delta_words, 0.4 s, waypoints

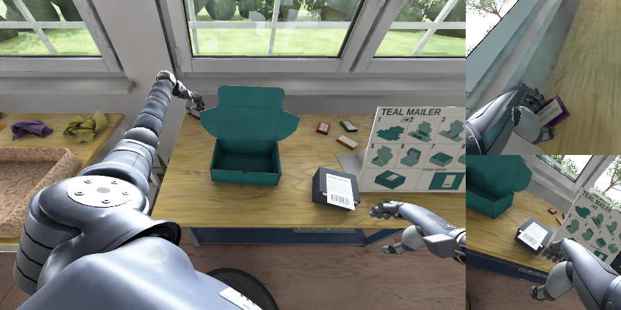R 368 432 137, -13 99 6, 22 -3 98, 68, tips 15 5 124, 21 88 125, 4 89 125, -13 89 121, -27 90 109. L -187 492 734, -2 100 3, -67 1 -74, 47, tips 15 -14 124, 21 -76 125, 4 -76 125, -13 -75 122, -27 -91 109. Base. Head 36 48. Camera 1302, 0 74 67, 100 0 0

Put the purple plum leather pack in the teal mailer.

R right 0 open 1t501500500i500500500m500500500r500500500l500501500 L left 1 up 35 near 154 tipnear 1 ccw 14 tipleft 6 close 15t500492499i500503500m500501500r500501500l500500500 B500500500
